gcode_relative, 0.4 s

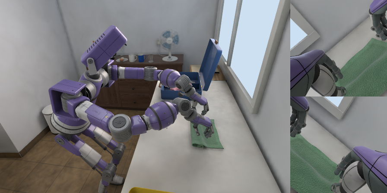R 722 -99 75, 6 2 -100, 98 19 6, 20, tips 15 29 125, 21 64 125, 4 65 126, -13 65 121. L 717 76 77, 3 0 -100, -99 13 -3, 20, tips 15 -29 125, 21 -64 126, 4 -64 125, -12 -65 122. Base. Camera 631 -801 690, -24 84 -49, 97 23 -7

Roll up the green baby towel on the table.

T1 G91 G1 X7.6 Y-21.2 Z-3.1 A1.8 B-5.2 C6.8 S49.6
T1 M100 (thumb) -0.1 -12.8 0.0
T1 M100 (index) 0.0 12.9 0.0
T1 M100 (middle) 0.0 12.9 0.0
T1 M100 (ring) 0.0 12.9 0.0
T2 G91 G1 X-2.0 Y0.0 Z0.1 A0.0 B0.0 C0.0 S49.6
T2 M100 (thumb) -0.1 12.7 0.0
T2 M100 (index) 0.0 -12.9 0.0
T2 M100 (middle) 0.0 -12.9 0.0
T2 M100 (ring) 0.0 -13.2 0.0
